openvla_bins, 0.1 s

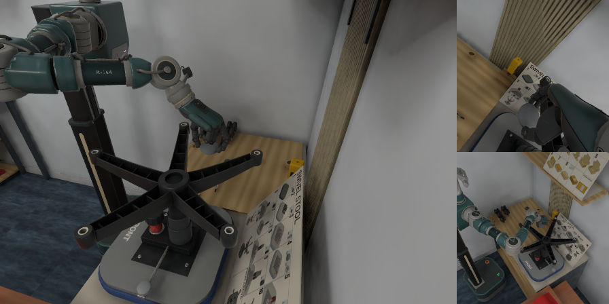R -53 -19 697, -2 82 57, 97 15 -18, 47, tips 15 15 124, 24 77 125, 6 76 125, -10 43 56, -22 41 51. Base. Camera 1429, 2 -82 -57

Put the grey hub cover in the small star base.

121 133 112 128 129 128 84 128 128 128 128 128 128 128 128 128 128 128 128 128 128 128 128 128 128
